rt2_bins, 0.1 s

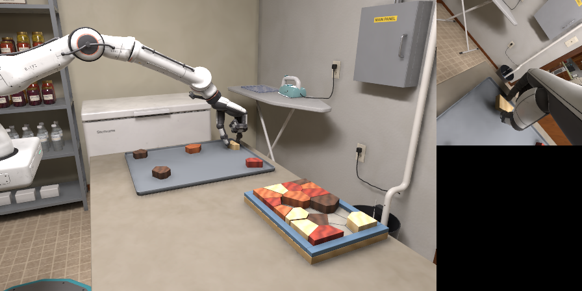R 911 68 881, 3 -18 -98, 99 17 0, 17, tips 21 40 176, 23 93 178, 8 62 106, -14 57 94, -30 55 85. Base. Camera 389 -1089 1283, 35 88 -32, 93 -37 -2

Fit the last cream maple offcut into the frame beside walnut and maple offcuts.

0 129 128 127 128 128 132 224 128 128 128 128 128 128 128 128 128 128 128 128 128 128 128 128 128 128
